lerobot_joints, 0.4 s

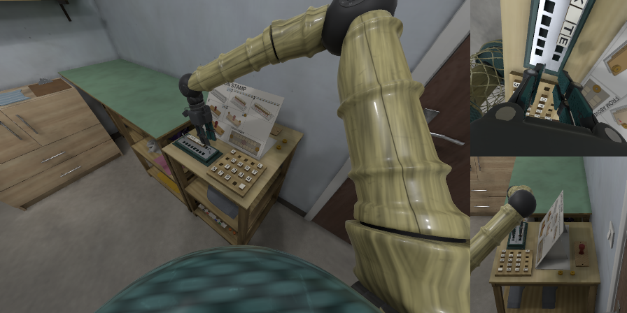R joints 124 9 53 93 -51 -75 15, 703 69 106, -13 -16 -98, 74 -67 1, 29. Torso joints 513. Head -5 46. Camera 131 -8 563, 70 -6 -71, -8 -100 0
{"j1.pos": 123.8, "j2.pos": 8.9, "j3.pos": 53.3, "j4.pos": 92.7, "j5.pos": -50.8, "j6.pos": -74.6, "j7.pos": 14.9, "grip.pos": 26, "t1.pos": 513.2, "pan.pos": -4.8, "tilt.pos": 45.5}

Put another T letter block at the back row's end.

{"j1.pos": 130.4, "j2.pos": 19.3, "j3.pos": 51.1, "j4.pos": 112.0, "j5.pos": -60.7, "j6.pos": -54.0, "j7.pos": 23.7, "grip.pos": 26, "t1.pos": 513.7, "pan.pos": -4.7, "tilt.pos": 45.5}
